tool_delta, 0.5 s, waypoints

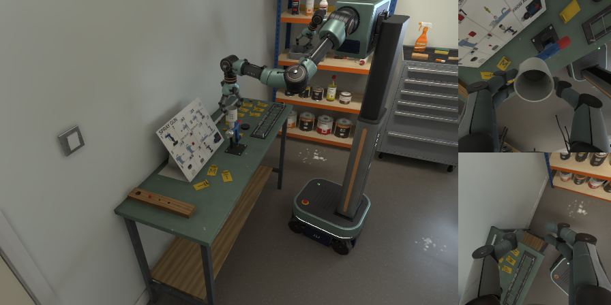R 485 609 2178, -29 86 42, 95 29 5, 33, tips 0 -26 145, 12 25 147, -12 24 147. L -11 693 1383, 0 100 0, 87 0 49, 50, tips 0 34 145, 12 -33 147, -12 -33 146. Base. Camera 979, -2 57 82, 100 3 0

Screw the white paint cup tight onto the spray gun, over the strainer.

R500500500500500500501t500500500i500500500m500500499 L500499500500500620485t500485497i500512498m500509498 B500500500
